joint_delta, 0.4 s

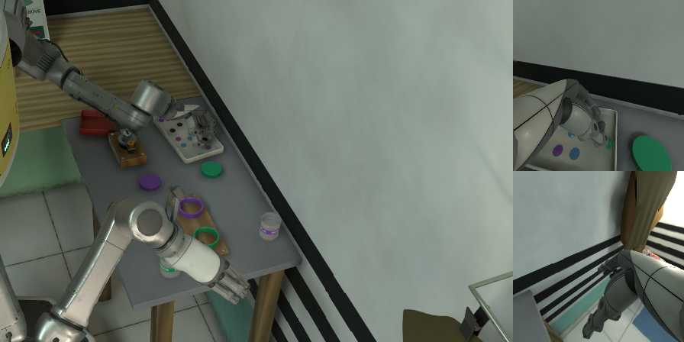R joints 17 37 -26 136 9 -97 94, 570 -241 1014, 32 38 -87, 77 -64 0, 104, tips 9 -10 133, 25 112 135, 7 113 135, -11 113 131. L joints -2 45 -29 112 -7 -60 116, 564 386 827, 46 -31 -83, -56 -83 0, 6, tips 17 -34 122, 19 -67 124, 7 -47 80, -11 -43 71. Torso joints 788. Camera 455 -1177 2162, 12 73 -67, 99 -6 12

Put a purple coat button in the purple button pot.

R500500501501501499500500 L504485493473485517505500t500501500i500500500m500500500r500500500
